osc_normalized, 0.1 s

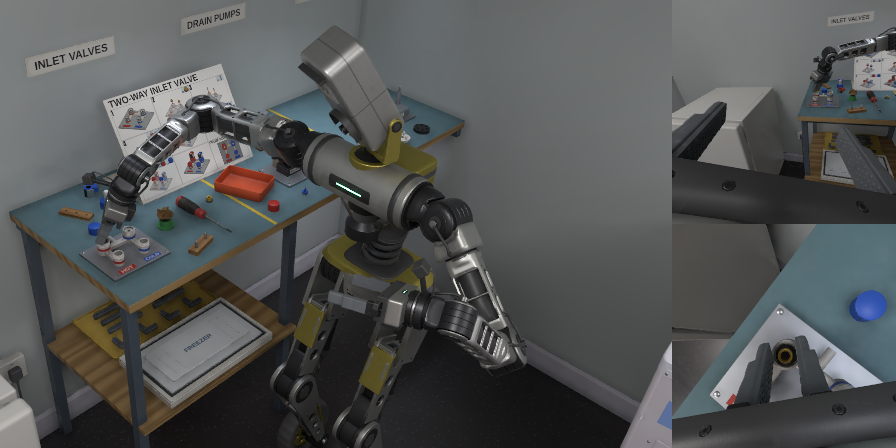R 440 -500 59, 34 -28 -90, -64 -77 0, 24. L 388 229 304, 28 -96 -7, -91 -25 -34, 110. Base. Camera 1229 835 1154, -65 -50 -57, -65 75 8

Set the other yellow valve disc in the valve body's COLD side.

[-0.001, 0.000, 0.016, 0.000, 0.000, 0.000, 0.57, 0.000, 0.000, 0.000, 0.000, 0.000, 0.000, -1.00, 0.000, 0.000, 0.000]
